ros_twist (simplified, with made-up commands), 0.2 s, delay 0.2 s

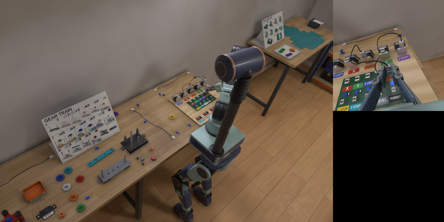R 412 -394 76, 71 1 -70, 1 -100 0, 16. Base. Camera -468 1003 1384, 48 -52 -71, -66 -75 9

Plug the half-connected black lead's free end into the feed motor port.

twist: {linear: {x: 0.005, y: 0.001, z: -0.028}, angular: {x: 0.42, y: 0.14, z: 0.04}}
gripper: {position: 0.000}
cmd_vel: {linear: {x: 0.000, y: 0.000}, angular: {z: 0.00}}
